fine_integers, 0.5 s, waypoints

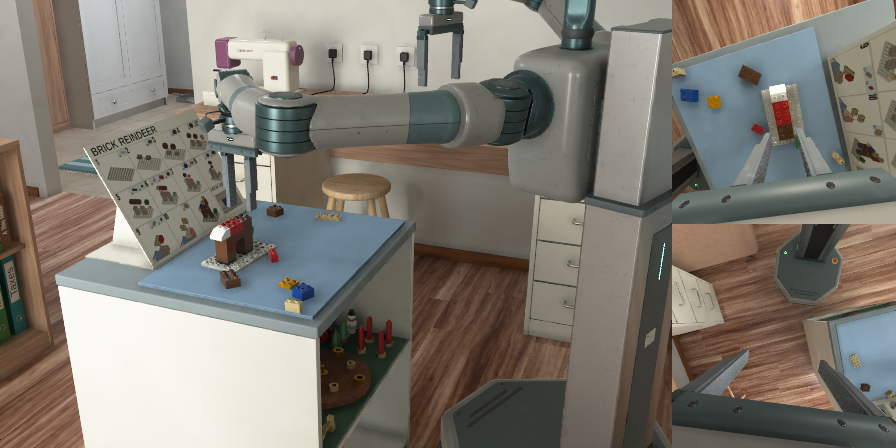R 507 -127 330, 0 0 -100, 0 100 0, 128. L 550 512 134, 0 0 -100, 97 24 0, 44. Camera -719 1439 685, 67 -65 -36, -70 -72 -2
50744,-12678,32969,-4,-31386,22,12800,54967,51165,13432,19286,24757,5,4435

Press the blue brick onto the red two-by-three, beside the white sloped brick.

50658,-12664,32993,2,-31397,11,12800,44901,53151,14974,20581,23708,-41,4135
